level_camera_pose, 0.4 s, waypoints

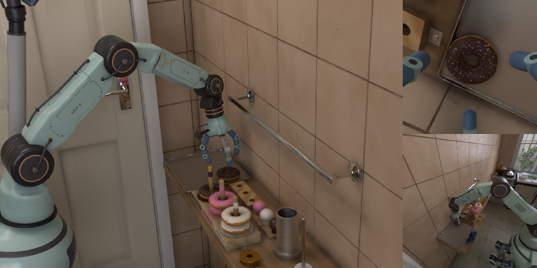R 22 825 1666, 15 98 -10, -23 13 96, 94, tips 0 -55 147, 48 28 147, -47 27 147. Base. Camera 903, -3 40 91, 100 7 0
R505706666515598490477513596094t500500500i500500500m500500500 B500500500

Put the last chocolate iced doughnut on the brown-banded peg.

R507717666515598490476513596093t500502500i498499500m501499500
